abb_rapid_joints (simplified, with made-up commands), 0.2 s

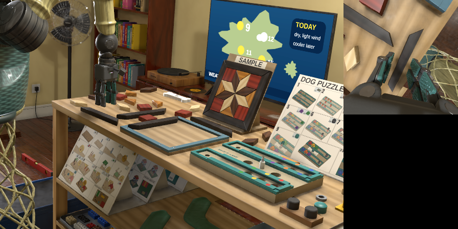R joints 143 -11 8 137 37 -6 63, 489 -135 976, 1 -1 -100, -100 -6 -1, 44. Torso joints 745. Base. Camera -739 -1576 1486, 72 64 -28, 68 -73 7
MoveAbsJ [143.5,-11.2,7.6,137.1,36.8,-6.1,62.8], v10, fine, tool0;
g_MoveTo 44.0;
Set_torso [745.2];
Set_base [0.0,0.0,0.0];

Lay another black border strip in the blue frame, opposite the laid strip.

MoveAbsJ [142.5,-11.2,9.3,137.2,40.1,-4.8,65.9], v100, fine, tool0;
